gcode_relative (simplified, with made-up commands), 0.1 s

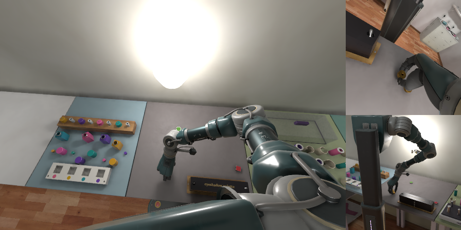R 260 -20 23, 0 0 -100, -88 47 0, 20, tips 16 31 124, 23 66 125, 6 65 125, -10 40 61, -21 40 55. Base. Camera 121 -15 822, 52 -9 -85, -17 -99 0

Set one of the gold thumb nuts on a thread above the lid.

G91 G1 X0.1 Y-0.4 Z15.5 A0.0 B0.0 C3.5 S5.7
